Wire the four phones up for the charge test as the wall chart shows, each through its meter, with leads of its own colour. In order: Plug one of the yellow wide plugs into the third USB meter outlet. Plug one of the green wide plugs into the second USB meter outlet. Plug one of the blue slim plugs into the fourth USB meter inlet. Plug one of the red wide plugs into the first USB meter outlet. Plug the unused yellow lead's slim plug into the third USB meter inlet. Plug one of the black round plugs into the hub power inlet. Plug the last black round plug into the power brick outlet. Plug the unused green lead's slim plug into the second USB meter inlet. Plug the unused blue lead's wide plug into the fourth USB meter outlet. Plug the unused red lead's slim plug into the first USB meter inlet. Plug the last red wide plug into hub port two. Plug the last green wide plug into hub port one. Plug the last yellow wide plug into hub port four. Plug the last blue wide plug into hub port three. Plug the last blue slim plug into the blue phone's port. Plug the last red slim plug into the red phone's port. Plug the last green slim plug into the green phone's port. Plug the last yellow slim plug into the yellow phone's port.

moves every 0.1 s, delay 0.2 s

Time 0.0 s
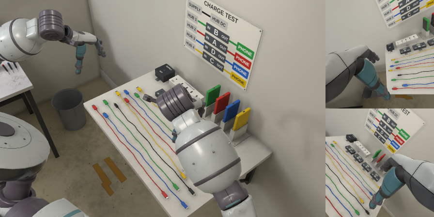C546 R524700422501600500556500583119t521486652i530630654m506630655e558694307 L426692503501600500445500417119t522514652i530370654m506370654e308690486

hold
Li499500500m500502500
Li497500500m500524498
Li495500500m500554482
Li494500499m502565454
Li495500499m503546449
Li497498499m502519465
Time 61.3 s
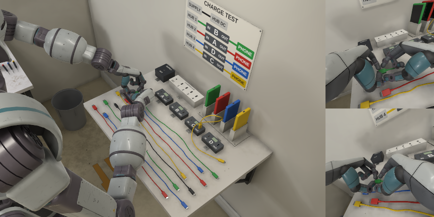C546 R471761523460557572586498550014t522534654i523582655m508554593e462742356 L468762531521594472419500441002t524458633i528428636m509444578e329669536

R500501499501501499500t500505499i500498500
Rt500506499i500496500
Rt500506500i500496500
Ri501496500
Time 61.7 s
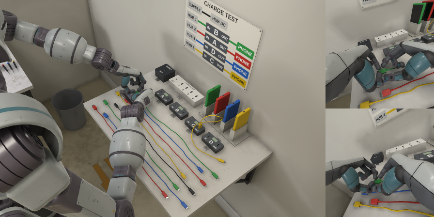C546 R472761523461557572587497549010t522537653i523581655m508554593e460743356 L468762531521594472419500441002t524458633i528428636m509444578e329669536

Rt500503500i501496500
Rt499504500i500496500
Rt500504500i500496500
Rt500499500i500499500
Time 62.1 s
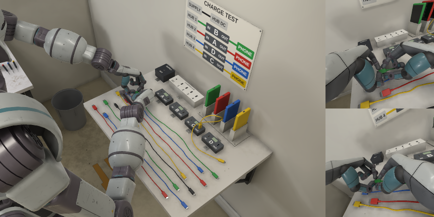C546 R472761523461557573587496549003t522542653i524576655m508554593e460743356 L468762532521594472419500441002t524458633i528428636m509444578e329669536

Rt501508498i501492498m500500499
Rt501515495i502485495m501500496
Rt502520493i503480493
Rm500500496
Rm500500496
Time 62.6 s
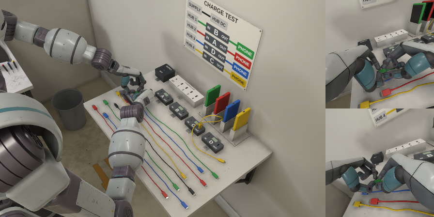C546 R472761523461557573587496549000t521544653i524575655m509554590e460743356 L468762531521594472419500441002t524458633i528428636m509444578e329669536

Rt502518494m500500496
Rt505517494m500500497
Rt506517495
Rt507517495
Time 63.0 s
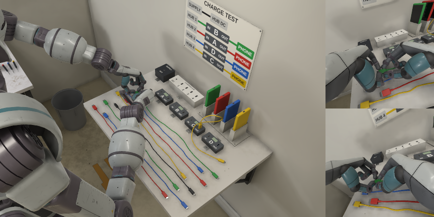C546 R472761523461557573587496549000t522544653i524575655m509554585e460743356 L468762531521594472419500441002t524458633i528428636m509444578e329669536

hold
hold
Rt505518494
hold
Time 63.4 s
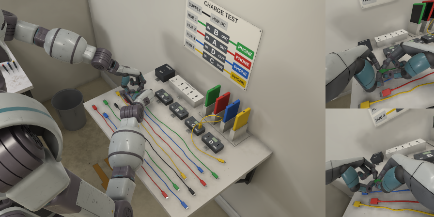C546 R472761523461557573587496549000t524544653i524574655m509554584e460743356 L468762532521594472419500441002t524458633i528428636m509444578e329669536

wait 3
Lt501496499i500504498
L500500500t500500501i500501500
Lt500501500i500499500
hold
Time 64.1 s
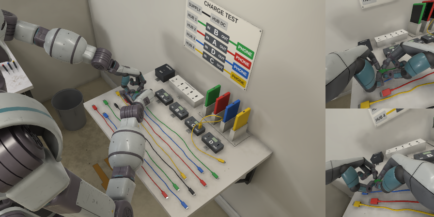C546 R472761523461557573587496549000t524544653i524574655m509554584e460743356 L468762532521594472419500441002t524458633i527428636m509444578e329669536

Lt500502500i500498500
Lt500502500i500498500
Lt500505500i499494500m500500501
Lt500508500i499491499m500501506
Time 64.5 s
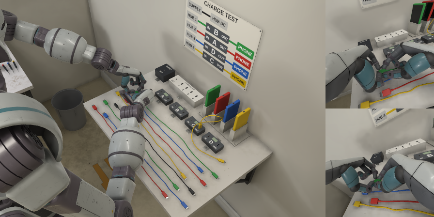C546 R472761523461557573587496549000t526543653i524574655m509554584e460743356 L468762532521594472419500441004t524460633i527426636m509444578e329669536

Li499493499m500500507
Lt500505500m500500507
L500500500i499500500m500500507
Lt501502501m500501506
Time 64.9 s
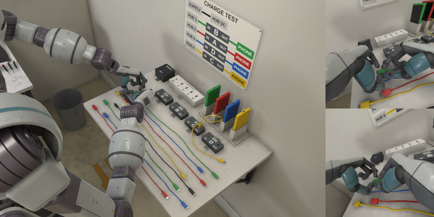C546 R472761523461557573587496549000t526543653i524574655m509554584e460743356 L468762532521594472419500441015t524467633i526418635m509444585e329669536

L500499500m500501505
hold
L497494504499500499500
L493485510495500496500
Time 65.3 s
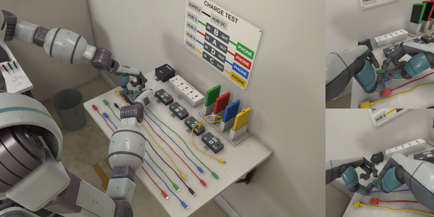C546 R472761523461557573587496549000t526543653i524574655m509554584e460743356 L468762532521594472419500441016t524468633i526418635m509445592e328669536

L488479517492500494500t500499500
L482480523490500493500t500498500
L483484524491500494500t500497500
L490491515
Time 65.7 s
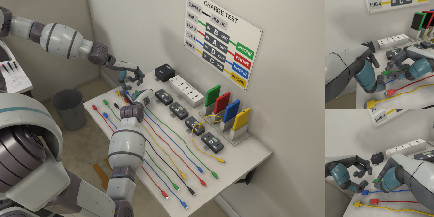C546 R472761523461557573587496549000t526543653i524574655m509554584e460743356 L465756536526590466419501441016t525468634i526418635m509446593e325665537

L497497505498500499500
hold
hold
hold
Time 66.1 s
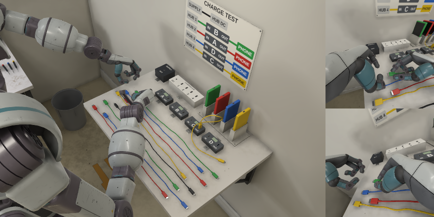C546 R472761523461557573587496549000t526543653i524574655m509554584e460743356 L461752541530587460419500441013t525466634i526418635m509446593e320659537

hold
R506485495494499496500e518493501
R512470490489498492500e534486503
R518458487485498490500e544480507
R516461486484497490500e543478511
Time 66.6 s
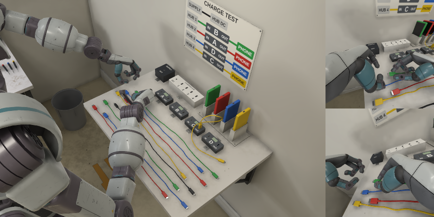C546 R473758522463561570586496550000t526543653i524574655m509554584e466741356 L461752541530587460419500441013t525466634i526418635m509446593e320659537

R517459486483497489500e542476514
R516459486483496489500e541473518
R516459486483496489500e539471520
R518462487483496490500e537470522
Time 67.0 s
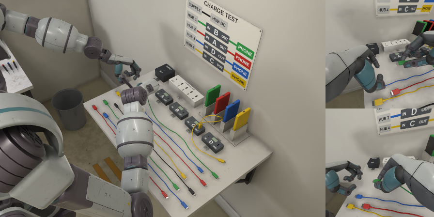C546 R479744516470577556585494553000t526543653i524574655m509554584e478734359 L462752541530587460419500441013t525466634i526418635m509446593e320659537

R521465487483497490500e535469523 L501500500
R524472487483497489500
R529479488483497489500
R534486488483497489500 L499499499501500499500
